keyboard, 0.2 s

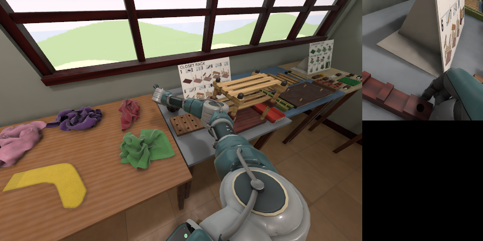R -60 551 678, -15 95 27, 87 0 49, 14, tips 15 26 124, 16 65 125, 6 45 63, -10 42 57, -22 41 51. Base. Camera 571, 0 70 71, 100 0 0

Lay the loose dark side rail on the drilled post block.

> d9 s6 k3 q5 l2 x14 little 0 1 -1
